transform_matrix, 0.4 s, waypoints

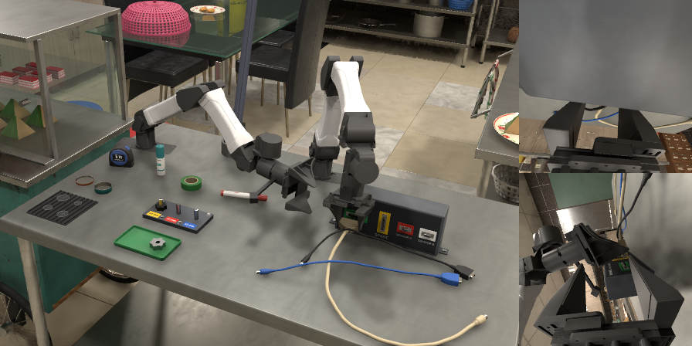R 390 331 107, 38 92 -6, 1 -7 -100, 75. L 404 441 64, 24 -3 -97, 16 99 1, 52. Camera 1704 572 887, -85 -24 -47, -29 96 3
right matrix: 0.924 0.010 0.382 0.390 -0.380 -0.074 0.922 0.331 0.037 -0.997 -0.064 0.107; gripper: 0.075
left matrix: -0.958 0.162 0.239 0.404 0.160 0.987 -0.028 0.441 -0.240 0.011 -0.971 0.064; gripper: 0.052

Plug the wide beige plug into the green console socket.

right matrix: 0.920 0.002 0.392 0.391 -0.391 -0.081 0.917 0.330 0.033 -0.997 -0.074 0.108
left matrix: -0.959 0.152 0.240 0.403 0.151 0.988 -0.025 0.443 -0.241 0.012 -0.971 0.064; gripper: 0.043
